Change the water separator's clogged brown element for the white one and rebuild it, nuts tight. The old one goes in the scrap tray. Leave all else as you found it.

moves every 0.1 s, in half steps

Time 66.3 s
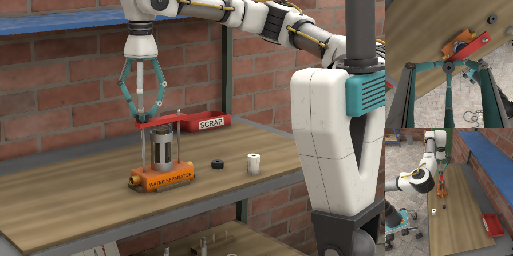C516 R466604638500600500592500461028t500479699i517510699m483510699e553549664

R501498496502366501500t500512497i486492495m516490494
R501496496500392500500t500514496i484491494m518488493
R501494498500432500500t500515495i481489493m520487492
R499492497500464500500t500516495m521486492
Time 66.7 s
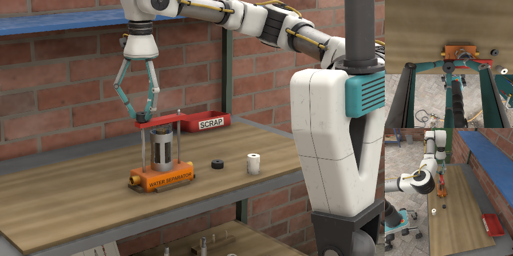C516 R466604638500600500598500517027t500480699i517510699m483511699e552552664

R499492497t500511498i487493496m515490495
hold
Rt500511497
hold
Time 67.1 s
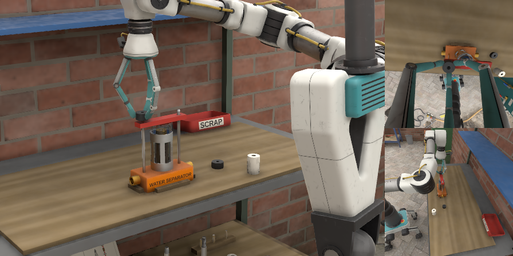C516 R466603638500600500598500521028t500479699i517510699m483511699e552552664

hold
hold
R501494496
R501488496
R501478496
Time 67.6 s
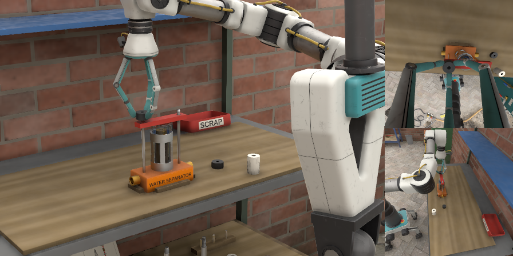C516 R466603638500600500598500520028t500480699i517510699m483511699e552552664

R498470495500502500500e498480495
R483462483500510500500
R465458469500526500500
R439472448500558500500
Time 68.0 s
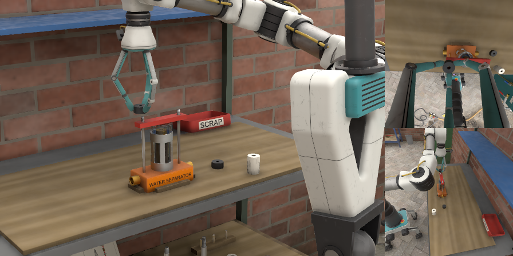C516 R464598637500600500599500516028t500480699i517510699m483511699e550548662

R420496431500592500500m515489494
R413532427500618500500e422498441
R417562428500630500500i485492495m516488494e426508443
R429588440502634501500t500513496i483491494m518487493e441524455
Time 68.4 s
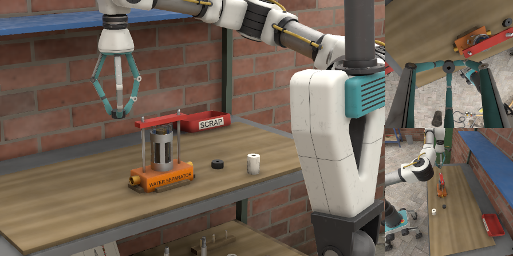C516 R451601626500600500592500460028t500479699i517510699m482511699e538546653

R443602449502634501500t500515495i482490493m520486491e453538466
R457616461500634500500t500516495i481489493m522486491e462548476
R466622471499636502500e470552484
R477624478499636502500e477554489
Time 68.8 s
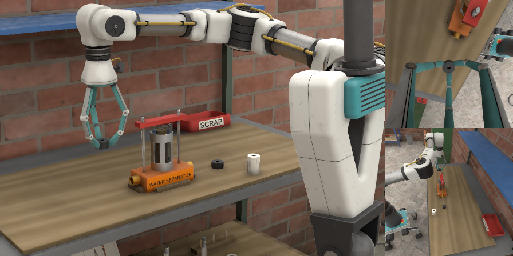C516 R443619620500600500540500408027t500480699i517510699m483511699e530552648

R484626481502632501500e482558491
R490626487500610500500e487562495
R493620491500584500500e488560493
R496596494499550502500
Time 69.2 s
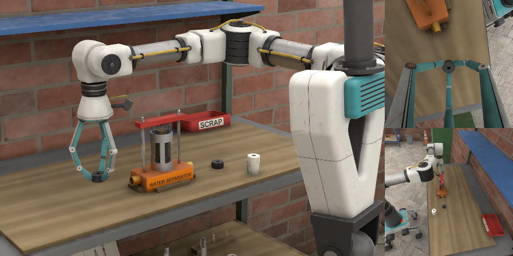C516 R440639618501600500476500403027t500480699i517510699m483511699e528562646

R500570496t500510497i487493496m515489494
R501544498
R501526498
R501510498
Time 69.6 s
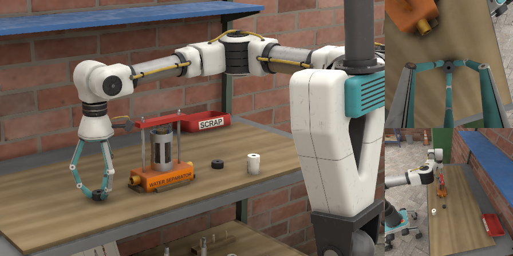C516 R440649617500600500466500406028t500479699i517510699m482510699e527567646

Rt500508498i490495497m511492496
Rt500503499i497498499m504497499
Rt500499500i501500500m499500500
Rt500499500i501501500m499501500
Rt500498500i501501500m499501500
Rt500498500i502501500m498501500
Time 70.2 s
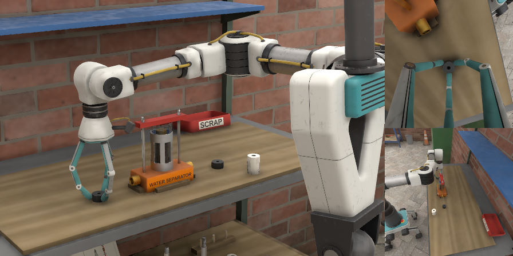C516 R440650617500600500466500406033t500476699i519511699m480512699e528567646

Rt500495500i506503500m495502500
Rm495502500
Rt500497500
Rm499501500
Ri501501500
hold
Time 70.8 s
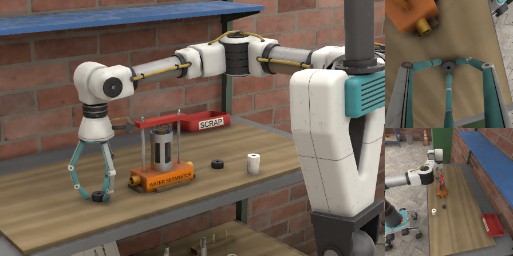C516 R440650617500600500466500406044t500472699i525515699m475514700e528567646

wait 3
R501500498
hold
hold
R501492498
R501484496
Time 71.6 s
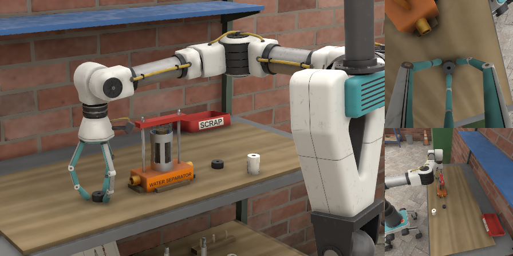C516 R440650617500600500466500406045t500472699i525515699m475514700e528567646

R501472496
R501458496500504500500t500497500i502501500m497501500
R503428499501518498500
R506398502501538498500m498501500e504446500
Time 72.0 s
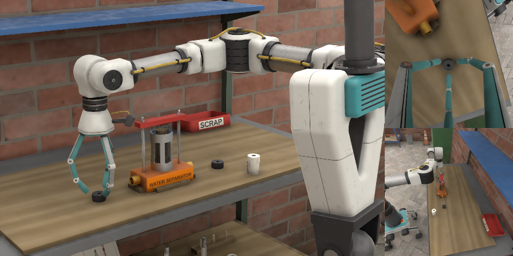C516 R440644617500600500464500407049t500469699i527515700m473515700e528565647

R510374506500572500500e511430504
R518360514500602500500e519420507
R532360523500624500500e533416515
R544362535501634498500
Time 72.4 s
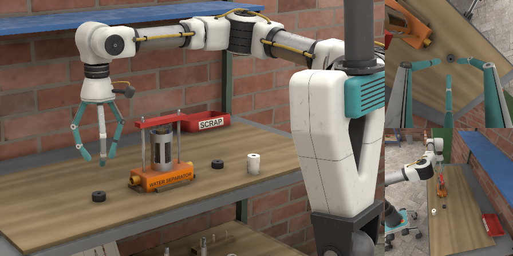C516 R443624620500600500425500434050t500469699i527516700m473515700e531552648

R561376548499636497500
R573390559499638497500
R588414572498638499500e586440549
R599434582500638500500
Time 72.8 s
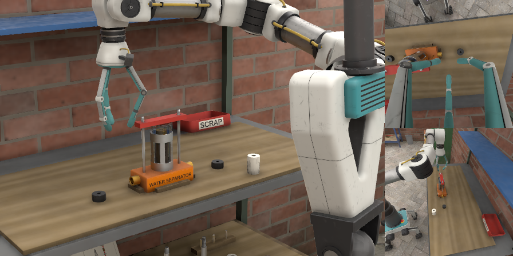C516 R453605629500600500400500505050t500469699i527516700m473515700e542541654

R607462588500634500500
R609486589499626497500
R596510579499598497500e597498549
R576524563499566497500e580504538
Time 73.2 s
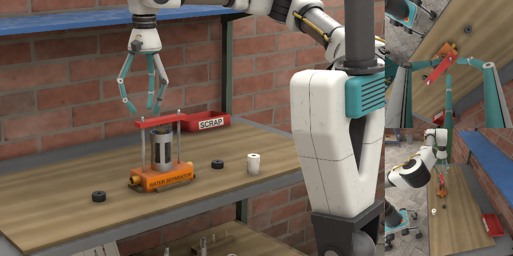C516 R470601643500600499427500568050t500469699i527516700m473515700e560536664

R546536536
R524540516501514498500
R506536502
R501524498t500502500i498499500m503499500
